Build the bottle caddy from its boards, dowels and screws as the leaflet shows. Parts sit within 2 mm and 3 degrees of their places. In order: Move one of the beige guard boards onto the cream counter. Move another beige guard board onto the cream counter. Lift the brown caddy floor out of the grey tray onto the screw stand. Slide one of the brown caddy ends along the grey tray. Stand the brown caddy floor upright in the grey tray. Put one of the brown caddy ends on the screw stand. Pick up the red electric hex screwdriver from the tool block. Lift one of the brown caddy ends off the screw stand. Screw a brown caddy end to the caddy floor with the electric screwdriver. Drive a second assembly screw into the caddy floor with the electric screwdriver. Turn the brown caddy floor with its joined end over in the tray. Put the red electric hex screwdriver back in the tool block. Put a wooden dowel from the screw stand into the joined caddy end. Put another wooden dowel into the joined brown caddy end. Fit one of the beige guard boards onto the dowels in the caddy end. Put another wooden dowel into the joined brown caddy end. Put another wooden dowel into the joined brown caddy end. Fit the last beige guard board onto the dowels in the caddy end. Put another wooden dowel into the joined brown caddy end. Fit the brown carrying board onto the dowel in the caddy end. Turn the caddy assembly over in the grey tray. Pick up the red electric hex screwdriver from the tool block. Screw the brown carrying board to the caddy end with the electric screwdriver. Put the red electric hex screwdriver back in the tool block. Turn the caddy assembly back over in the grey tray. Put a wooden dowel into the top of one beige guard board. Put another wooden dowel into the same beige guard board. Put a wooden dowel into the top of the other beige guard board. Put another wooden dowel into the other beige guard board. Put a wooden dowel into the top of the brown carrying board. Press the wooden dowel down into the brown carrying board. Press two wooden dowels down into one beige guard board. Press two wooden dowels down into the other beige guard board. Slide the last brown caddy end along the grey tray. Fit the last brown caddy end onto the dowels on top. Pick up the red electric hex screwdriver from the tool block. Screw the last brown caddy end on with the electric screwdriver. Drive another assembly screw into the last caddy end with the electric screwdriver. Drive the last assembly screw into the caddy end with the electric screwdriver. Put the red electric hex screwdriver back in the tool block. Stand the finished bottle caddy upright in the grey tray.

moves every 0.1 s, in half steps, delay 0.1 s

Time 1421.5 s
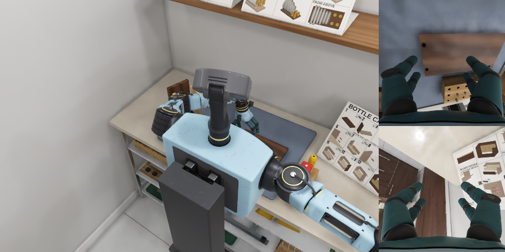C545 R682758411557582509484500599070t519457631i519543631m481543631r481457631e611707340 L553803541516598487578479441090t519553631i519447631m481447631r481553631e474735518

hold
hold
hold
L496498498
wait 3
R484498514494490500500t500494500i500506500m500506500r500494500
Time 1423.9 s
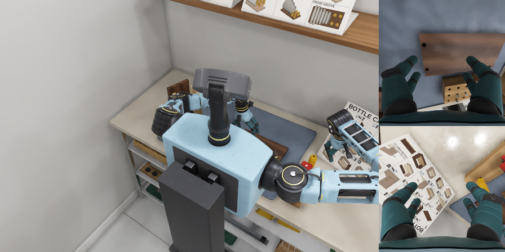C545 R637758460533594513406533502090t519447631i519553631m481553631r481447631e630698378 L552803541517598487578479441090t519553631i519447631m481447631r481553631e473735519

R415498591478428506500e499480608
R415498591482426506500e491484608
R415498591484426506500e485484602
R415496591488426506500
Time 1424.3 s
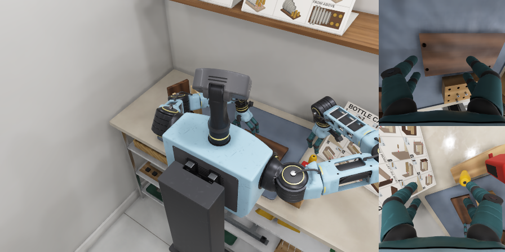C545 R620759478523597512416526453090t519447631i519553631m481553631r481447631e630695396 L552803541517598487578479441090t519553631i519447631m481447631r481553631e473735519

R415496589490426504500
R417498589492424504500
R417500589494424506500
R417498591494424506500
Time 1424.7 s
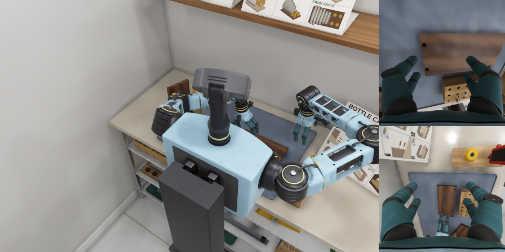C545 R606758494514598513444519419090t519447631i519553631m481553631r481447631e626693413 L552803541517598487578479441090t519553631i519447631m481447631r481553631e473735519

R417498591494426506500
R419500589496426504500
R427510581496426504500
R448542554500424504500
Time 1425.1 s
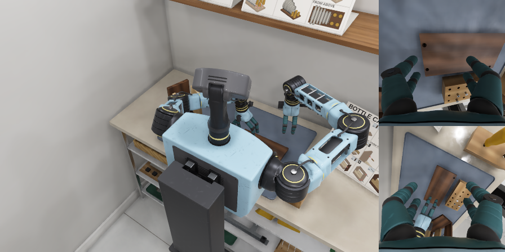C545 R591759509505599512484513402090t519447631i519553631m481553631r481447631e617695429 L552803541517598487578479441090t519553631i519447631m481447631r481553631e473735519

R476576526504424504500
R496602506508424506500 L500498496
R506612498510426506500
R506614496510426506500
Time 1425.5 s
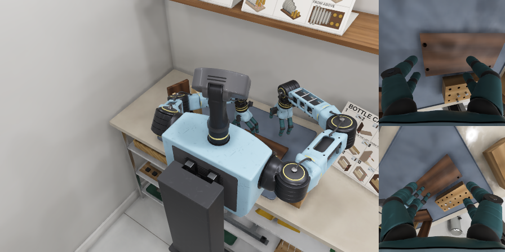C545 R586771515496599513529514405090t519447631i519553631m481553631r481447631e612703436 L552803541517598487578479441090t519553631i519447631m481447631r481553631e473735519

R506610496508428504500
R504602496508434504500
R504590496506442502500
R504580494506456502500
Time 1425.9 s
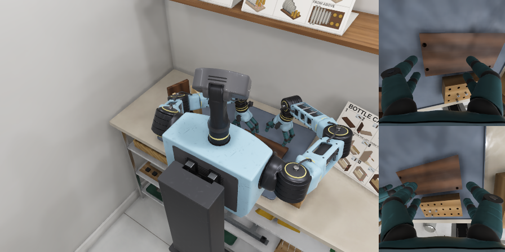C545 R586790515487598513565519426090t519447631i519553631m481553631r481447631e611714436 L552803541517598487578479441090t519553631i519447631m481447631r481553631e473735519

R504570494504466500500
R504556496504480500500
R502542496
R502524496
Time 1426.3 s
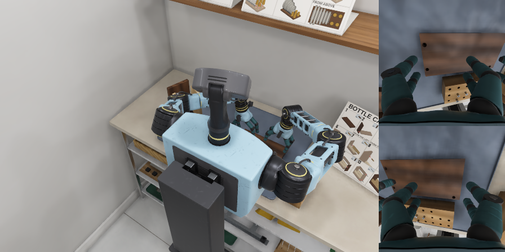C545 R586801515484598512577520440090t519447631i519553631m481553631r481447631e608721437 L552803541517598487578479441090t519553631i519447631m481447631r481553631e473735519

R500510498
hold
hold
R500500496
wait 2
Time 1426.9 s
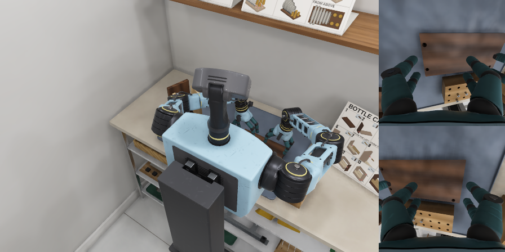C545 R586804515484598513578521440090t519447631i519553631m481553631r481447631e607722437 L552803541517598487578479441090t519553631i519447631m481447631r481553631e473735519

R500498496
R502498494
hold
hold
R500500496
